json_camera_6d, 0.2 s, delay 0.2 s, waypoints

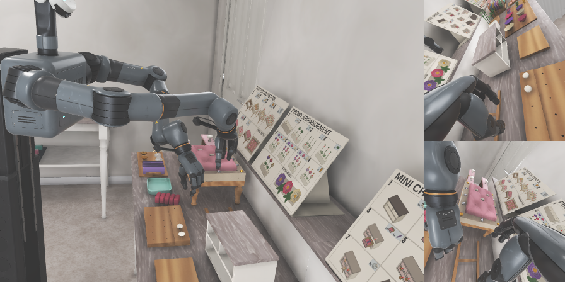R 37 66 1338, -9 95 32, 30 -28 91, 76, tips 17 1 124, 28 93 125, 6 93 125, -13 40 66. L -82 178 1420, -5 90 43, -69 -34 64, 17, tips 17 -23 124, 26 -70 125, 6 -44 74, -13 -40 66. Base. Camera 759, 8 -95 -32
{"right": {"position": [0.037, 0.066, 1.338], "rotation": [-0.949, -0.174, 0.264, 0.304, -0.276, 0.912], "gripper": 0.076, "thumb": [0.017, 0.001, 0.124], "index": [0.028, 0.093, 0.125], "middle": [0.006, 0.093, 0.125], "ring": [-0.013, 0.040, 0.066]}, "left": {"position": [-0.082, 0.178, 1.420], "rotation": [-0.719, 0.265, -0.642, -0.693, -0.338, 0.637], "gripper": 0.017, "thumb": [0.017, -0.023, 0.124], "index": [0.026, -0.070, 0.125], "middle": [0.006, -0.044, 0.074], "ring": [-0.013, -0.040, 0.066]}, "base": [0.000, 0.000, 0.000]}

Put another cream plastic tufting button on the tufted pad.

{"right": {"position": [0.036, 0.066, 1.338], "rotation": [-0.946, -0.177, 0.270, 0.311, -0.271, 0.911], "gripper": 0.076, "thumb": [0.018, 0.001, 0.124], "index": [0.028, 0.093, 0.125], "middle": [0.006, 0.093, 0.125], "ring": [-0.013, 0.040, 0.065]}, "left": {"position": [-0.102, 0.248, 1.366], "rotation": [-0.740, 0.248, -0.625, -0.672, -0.298, 0.678], "gripper": 0.018, "thumb": [0.016, -0.023, 0.124], "index": [0.025, -0.070, 0.125], "middle": [0.006, -0.043, 0.073], "ring": [-0.013, -0.041, 0.065]}, "base": [0.000, 0.000, 0.000]}
